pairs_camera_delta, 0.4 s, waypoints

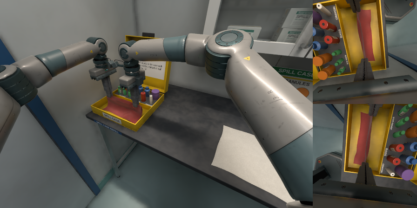R -105 0 647, -1 81 59, 49 -52 71, 2. L -266 -53 718, 1 81 59, -49 52 -70, 2. Base. Head -2 36. Camera 477, 0 -81 -59

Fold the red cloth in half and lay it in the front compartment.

R: position x=+11 y=+7 z=+30 rotation rx=+0.1 ry=+0.1 rz=+0.0 grip=-2 | L: position x=+11 y=+7 z=+30 rotation rx=+0.2 ry=-0.1 rz=+0.1 grip=-2 | base forward=+0 left=+0 turn_left=+0.0
